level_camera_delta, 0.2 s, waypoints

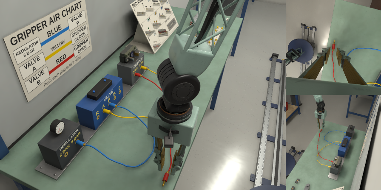R 80 686 476, 0 100 1, -93 -1 36, 30. Base. Camera 750, 0 64 77, 100 0 0

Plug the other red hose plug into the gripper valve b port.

R500503500499499500500 B500500500
